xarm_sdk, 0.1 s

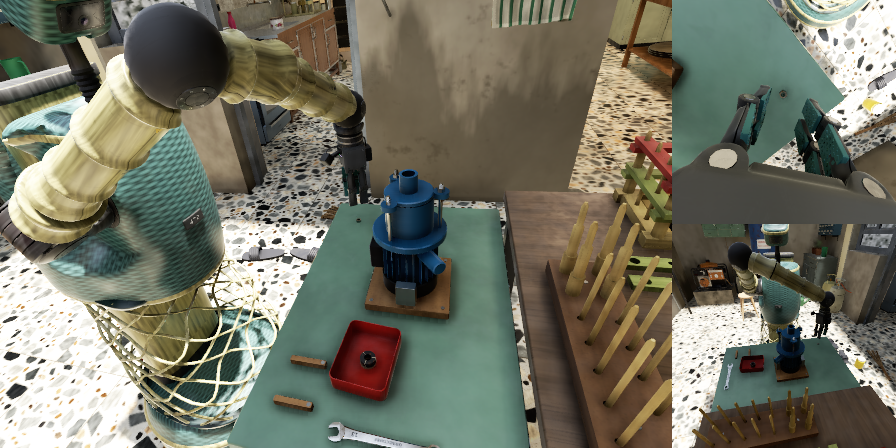R 506 282 92, -1 0 -100, -62 79 0, 44. Camera 891 -493 597, -42 71 -57, 89 43 -13
arm.set_servo_cartesian([506.3, 282.2, 92.1, 179.8, -0.6, -141.8])
arm.set_gripper_position(331)

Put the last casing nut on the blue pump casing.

arm.set_servo_cartesian([505.3, 281.2, 75.9, 180.1, -0.2, -139.3])
